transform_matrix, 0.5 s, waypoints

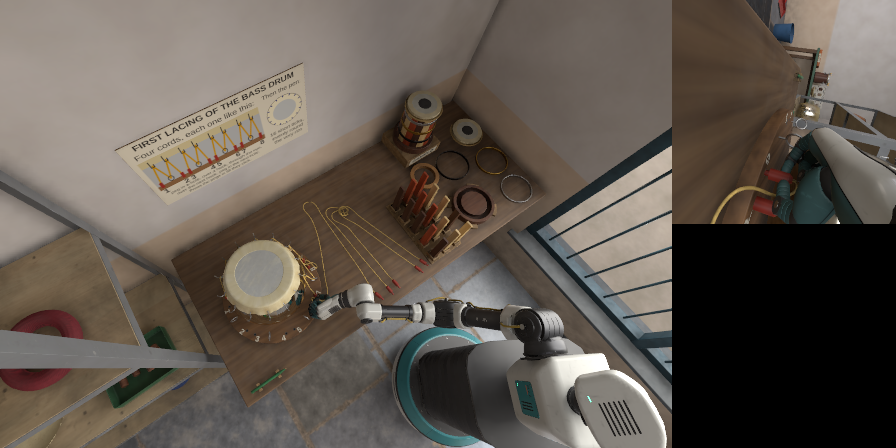R 685 -352 46, 70 -48 -53, 58 81 3, 1, tips 16 34 106, 18 56 109, 6 45 63, -10 43 56, -22 42 51. Base. Camera 648 -116 1405, -5 -38 -92, -100 6 3
matrix: -0.418 0.583 0.697 0.685 0.327 0.812 -0.484 -0.352 -0.848 0.025 -0.530 0.046; gripper: 0.001; thumb: 0.016 0.034 0.106; index: 0.018 0.056 0.109; middle: 0.006 0.045 0.063; ring: -0.010 0.043 0.056; little: -0.022 0.042 0.051
base: 0.000 0.000 0.000

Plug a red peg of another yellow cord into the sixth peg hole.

matrix: -0.419 0.583 0.696 0.684 0.327 0.812 -0.484 -0.352 -0.847 0.024 -0.531 0.031; gripper: 0.000; thumb: 0.020 0.057 0.091; index: 0.025 0.032 0.091; ring: -0.011 0.043 0.056; little: -0.022 0.041 0.052
